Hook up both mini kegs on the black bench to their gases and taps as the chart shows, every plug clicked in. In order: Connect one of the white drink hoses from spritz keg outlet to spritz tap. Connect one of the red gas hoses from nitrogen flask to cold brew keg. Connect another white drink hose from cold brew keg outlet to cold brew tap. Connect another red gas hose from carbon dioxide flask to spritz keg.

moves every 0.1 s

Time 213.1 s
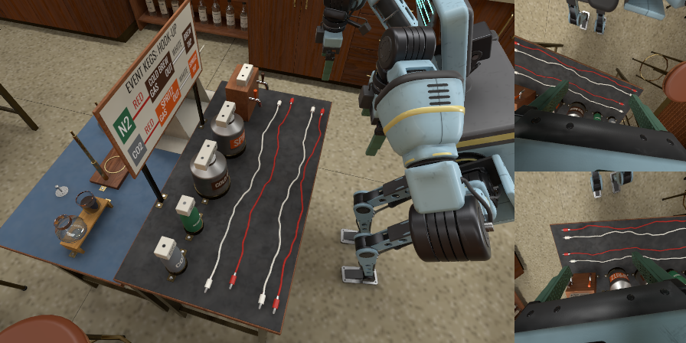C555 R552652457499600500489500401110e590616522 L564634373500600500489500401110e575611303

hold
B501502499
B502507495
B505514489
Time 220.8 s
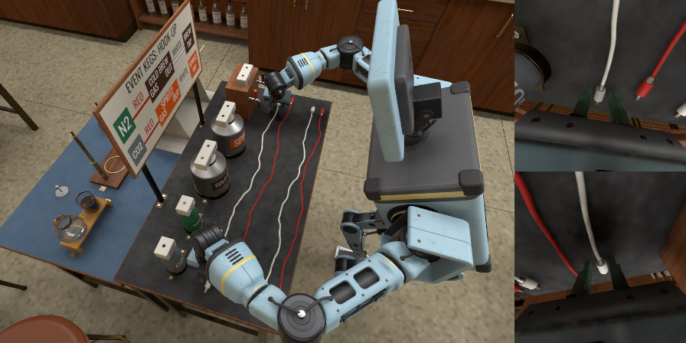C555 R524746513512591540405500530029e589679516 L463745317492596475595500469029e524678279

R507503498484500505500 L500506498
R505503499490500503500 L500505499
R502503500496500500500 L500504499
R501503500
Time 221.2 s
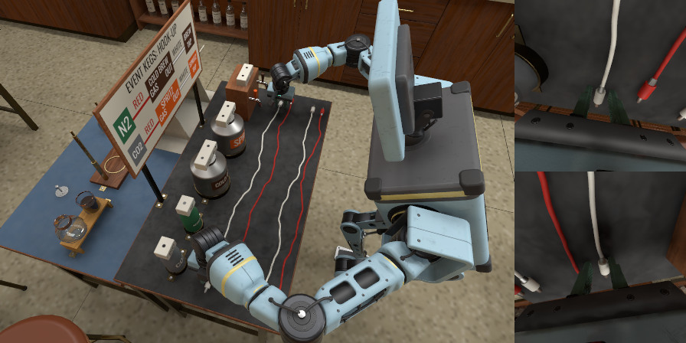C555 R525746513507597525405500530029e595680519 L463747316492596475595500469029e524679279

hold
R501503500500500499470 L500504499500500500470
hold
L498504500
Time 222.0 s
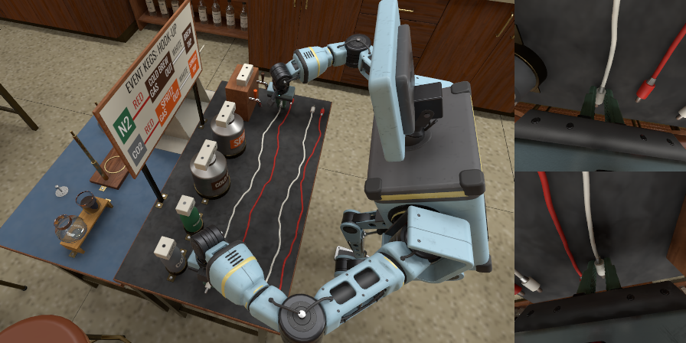C555 R525746513507597525405500530015e595680519 L463747316493597475595499470015e524679279

R500481500499501500500 L500482504501500501500e501488499
R498469499497503504500 L503470512505498501500e502486497
R498466497495506508500e512488505 L506464519509495502500e504487495
R497468496493508511500 L508466526513494502500
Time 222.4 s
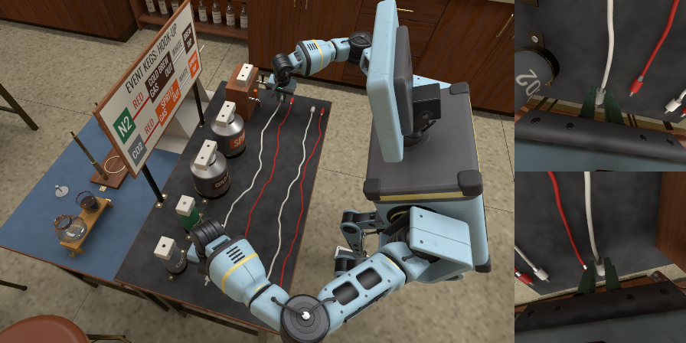C555 R525736512504598520406496535015e599676520 L464736321492598481596503473015e525675278

R494469495492509512500 L508467532515493503500
R495475495491509512500 L511473535516492502500
R493474495491509513500 L511471540516492503500
R494475496491509513500 L511472543516492503500
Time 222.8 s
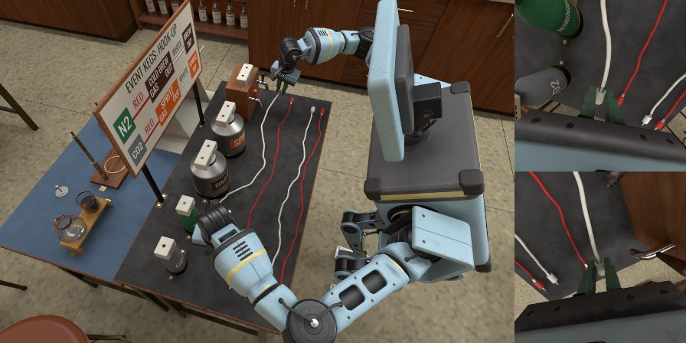C555 R523723510487599508414484549015e606674523 L468723336488599504598513486015e527672276

R493475496491509512500 L512473546516493503500
R492475495491510512500 L512475547515493502500e497492507
R492476495492510513500 L511477547514493502500
R492478495492509513500 L511478548514493503500
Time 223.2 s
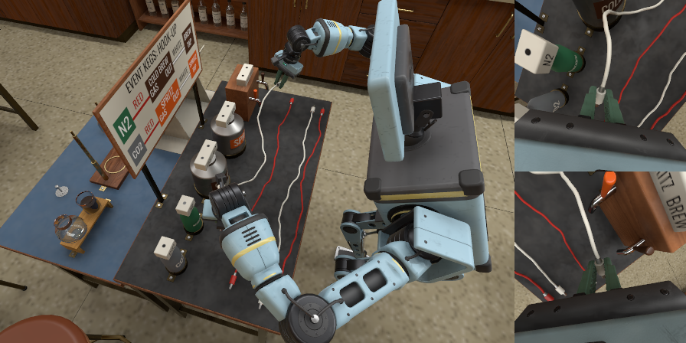C555 R520712508469595499426477563015e612673524 L473712357482596524598518501015e525669279

R491478496491509513500 L511479549515494503500
R490479495491509513500 L510480549514494503500
R490480496491509513500 L509481549514494502500
R489480496491509513500 L509482550514494502500e492493519
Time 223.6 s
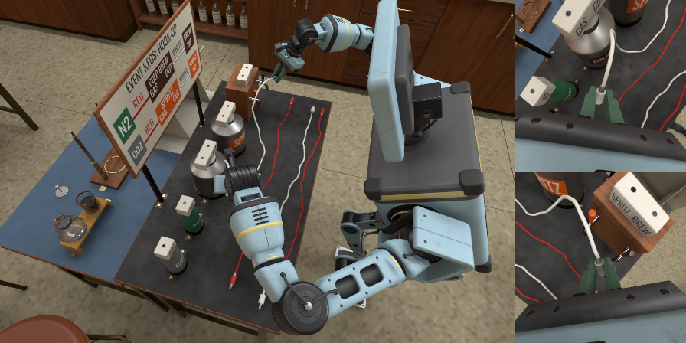C555 R515703506450587492440473576015e617673525 L478703378475588541597521515015e522668285

R488481496491510512500 L508483550514493503500e492494520
R487482497492510512500e508498501 L508483550514493503500e491497524
R487484497492509513500 L507485550514494503500e491497526
R486485497491509513500 L505485551514494503500e491499528
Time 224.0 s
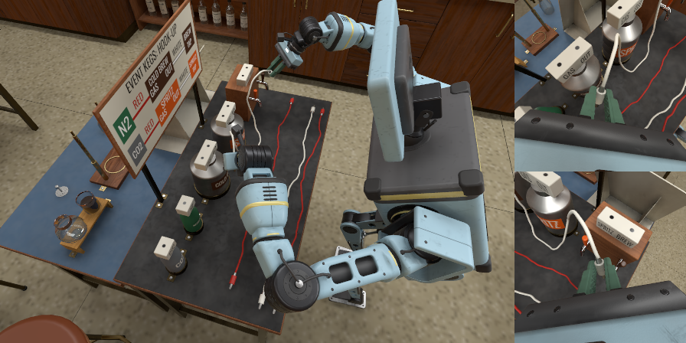C555 R510695504434574490457474586015e620673526 L481696400467577555594520529015e518666295

R485486498491509513500 L505485551514493503500e491501531
R484486498491509513500 L503486551515493503500e492503531
R484488499492510513500 L501487551516493503500e493504534
R483490500492510513500 L499489551516493503500e494506536
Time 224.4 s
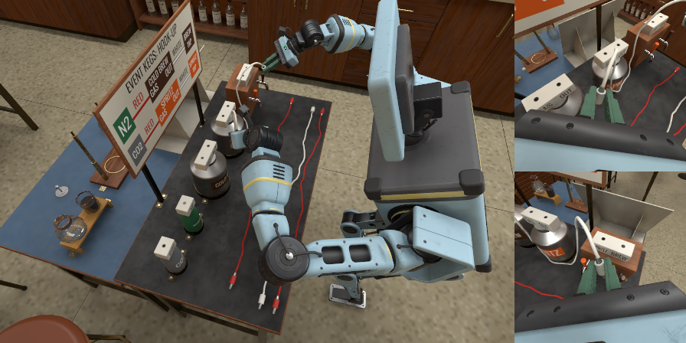C555 R504689504421561491472479594015e621674526 L482690420458564565590517541015e514666310

R483490501491510513500 L496489550516492503500
R482491501491510513500 L493490548516492503500
R480492501492509513500 L491492545516492504500
R479494502492509513500 L487494541517492504500
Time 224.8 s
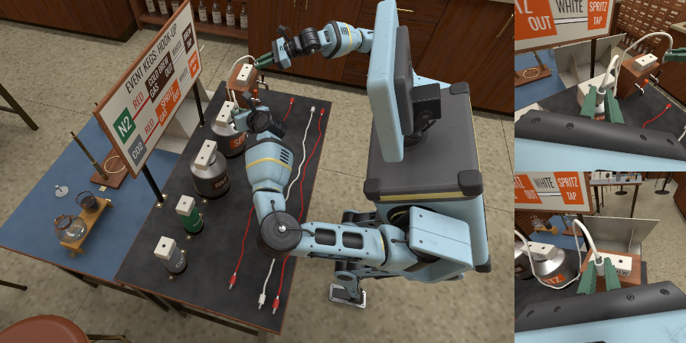C555 R495685504409542497492489599015e619676526 L480685444447543573583509555015e513672327

R479496503492509513500 L484496536516492503500
R480498503493508511500 L482499530512494503500e504518531
R481499503495506508500 L482501524508495502500e505510526
R482501503497503504500 L483502516505497501500
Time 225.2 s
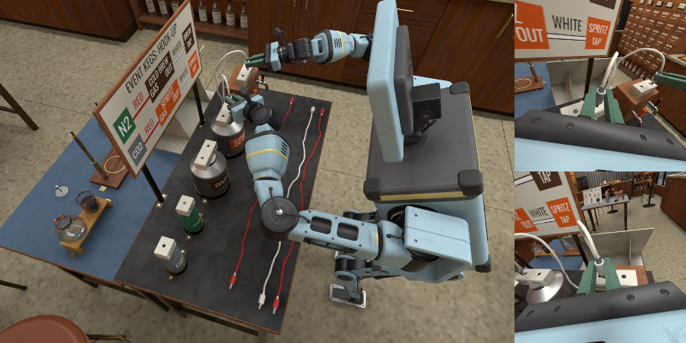C555 R487684505404528503503498600015e613680525 L474684457439529574578501563015e515679340

R484502502 L485503511502499501500
R491501501 L491502505
hold
hold
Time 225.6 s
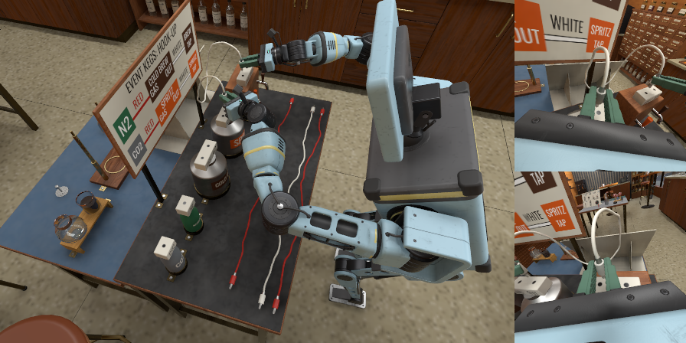C555 R482685506404526504505500600015e609680524 L469685461438526574577500564015e515681344

hold
hold
hold
hold
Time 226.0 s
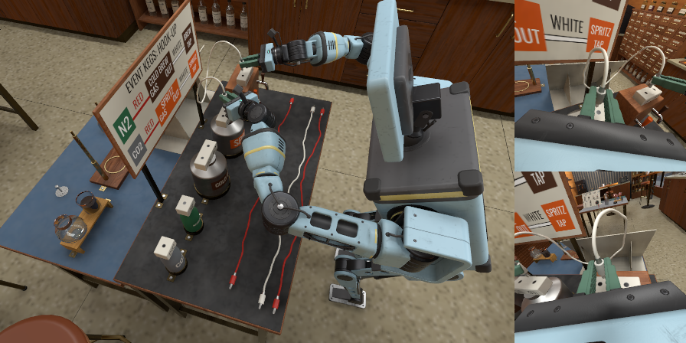C555 R482685506404526504505500600015e609680524 L470685461438526574577500564015e515681344

hold
hold
hold
R500504494 L503504502
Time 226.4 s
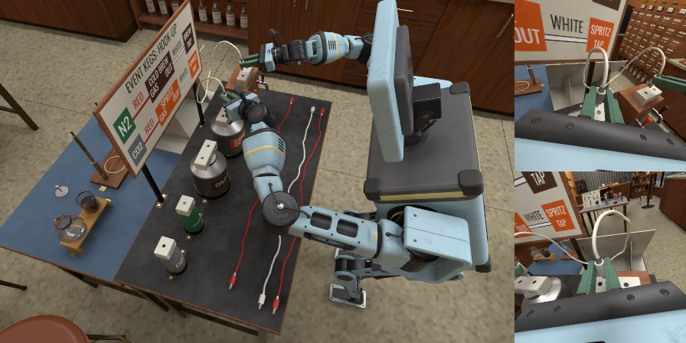C555 R482685506404526504505500600015e609680524 L470685461438526574577500564015e515681344

R500509489500500501500 L506509504
R500511491 L505511504
R500510497 L501509502
R500509500e501501500 L499509500
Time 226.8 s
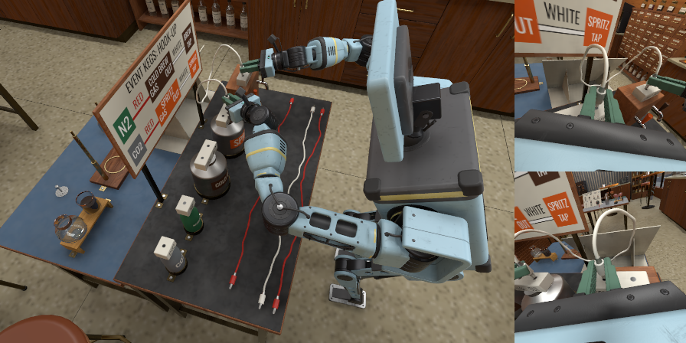C555 R482688502403526504505500600015e609683524 L471689462438526574577500564015e516683345

R500509500500500499500e501500500 L499509500499500500500
R499511500e500500500 L499509500
R498513500 L499511501499500499500
L499510500
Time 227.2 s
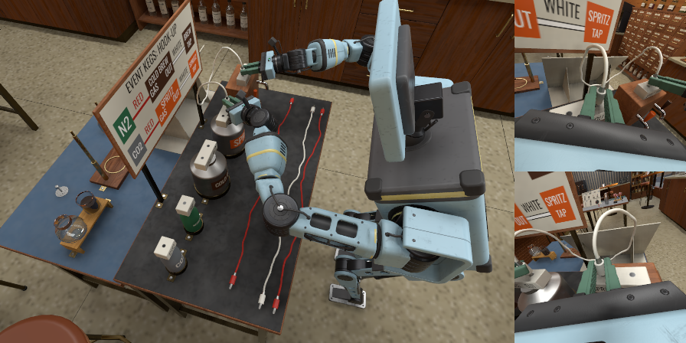C555 R483691503403526505505500600015e609683524 L471691462438526574577501564015e516685345

hold
hold
hold
R498510500500500498500 L499509500
R499513500500500497500 L499514500498500498500
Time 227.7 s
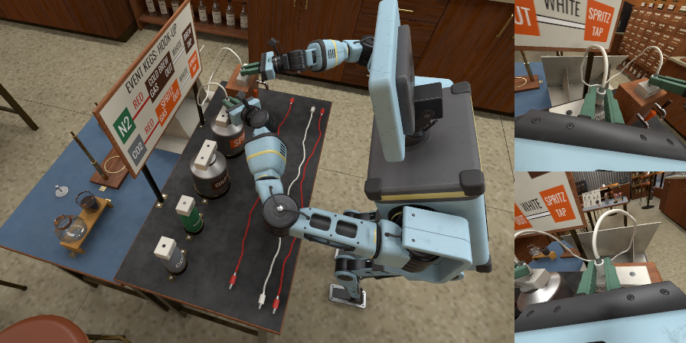C555 R483691503403525505505500600015e609683524 L471693462438526574577500564015e516686345

R499517500 L498517500
R499519500 L498519500
R499519500499500496500 L498518500
hold
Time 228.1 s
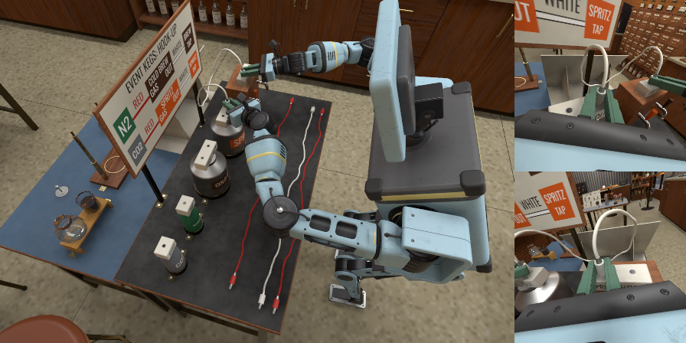C555 R483693503403525505505499600015e609684524 L471694462438525574577500564015e516687345

hold
hold
R499507500499500497500 L499507500498500498500
R499500500499500498500 L499500500499500499500
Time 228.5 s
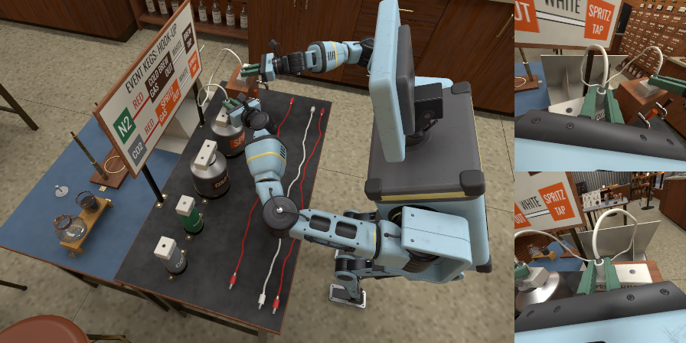C555 R483693503403525505505500600015e609684524 L471694462438525574577500564015e516687345

R500498500 L499499500
R500498500 L499498500
hold
hold
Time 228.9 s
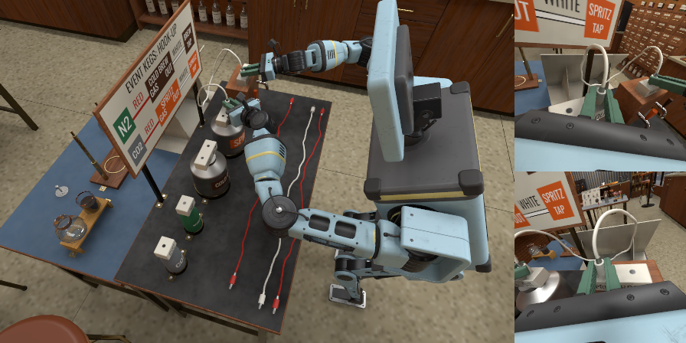C555 R483693503404527505505500600015e609684524 L471694462438526574577500564015e516687345

R500498500500500501514 L499498499500499500514
hold
hold
hold
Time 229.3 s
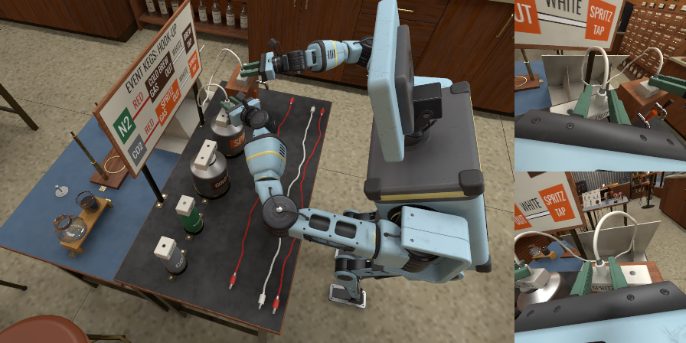C555 R483692503403525505505500600029e610684524 L471693462438526574576500565029e516686345

R503501500 L503501498
R510500499 L507500493e498499491
R517498498 L512498488e496497486
R522497497 L516497486
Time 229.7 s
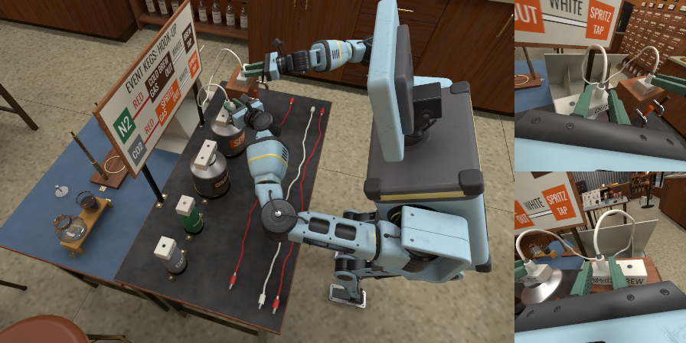C555 R486692502403526505505500600029e613683525 L474693459438526574576500564029e515686341

R526499496502498497500 L519499481497502499500
R528500496506494492500 L522501474491505498500
R528502496508491489500 L522503467487506498500
R527504497508490488500 L519504463485507497500
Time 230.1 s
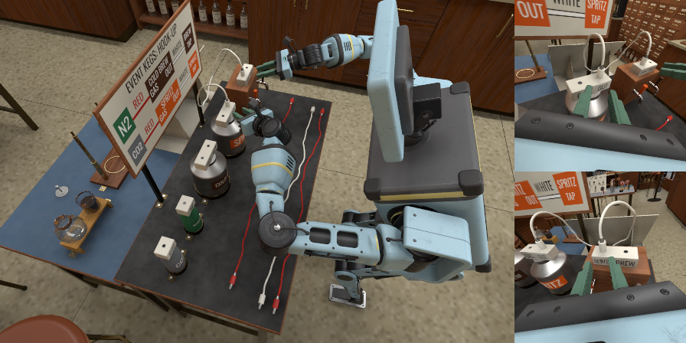C555 R500692501407537499495491600029e623681526 L484693446443537573581507559029e513682330

R526506498509490487500e518489502 L516507460484507496500e499472465
R524507498509490487500 L513508457484507496500
R522507499509490487500 L510508453484508496500
R521509500509490487500 L508509451484508496500
